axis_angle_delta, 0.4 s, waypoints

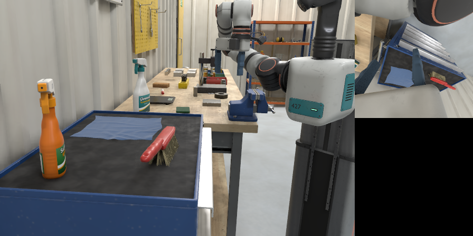R 170 -239 1152, 0 0 -100, 0 100 0, 96. Camera 1052 485 1286, -62 -74 -26, -77 64 1

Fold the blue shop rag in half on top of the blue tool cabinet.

position: 4.5 0.3 0.9; rotation: 0.35 -0.03 -0.94 22.6; gripper: 3.1
